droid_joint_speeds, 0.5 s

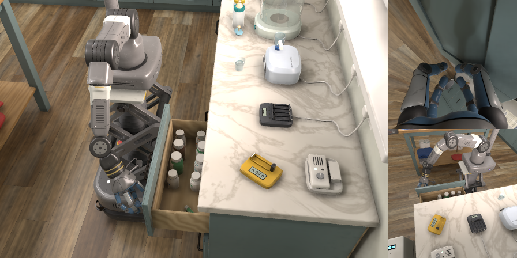R joints 87 70 72 75 29 -82, 154 -557 80, 49 -41 -77, 19 -81 56, 29, tips 0 -22 124, 16 0 121, 0 21 123, -21 0 123. Torso joints 200. Camera 410 -1169 1131, -8 67 -74, 99 11 -1

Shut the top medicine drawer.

[-0.34, 0.08, -0.19, -0.08, -0.18, 0.37, 0.77, 0.000, 0.000, 0.000, 0.007, 0.000, 0.003, 0.000, 0.000, 0.000, 0.000, 0.000, 0.000, 0.000]
